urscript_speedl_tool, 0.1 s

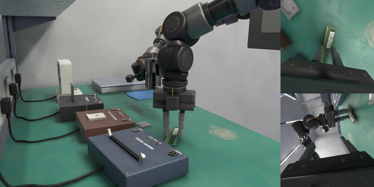R 83 144 862, 37 0 -93, 0 100 0, 83. L 93 272 681, 0 100 0, 96 0 -29, 29. Camera 294, 0 23 97, 100 1 0

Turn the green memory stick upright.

speedl(in_tool([-0.002, -0.004, 0.005, 0.00, 0.00, 0.00]), a=5) # right
rq_move(140) # right
speedl(in_tool([-0.006, 0.030, -0.104, 0.00, -0.01, 0.48]), a=5) # left
rq_move(209) # left
